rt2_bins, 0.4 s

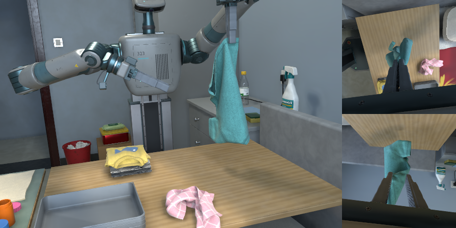R 603 -41 321, 11 88 -47, -99 13 0, 34. L 644 190 467, 0 1 -100, 100 5 0, 3. Base. Camera 1679 -246 478, -95 20 -23, 21 98 -5

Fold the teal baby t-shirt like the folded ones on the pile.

0 128 128 128 128 128 128 187 128 128 128 128 128 128 250 128 128 128
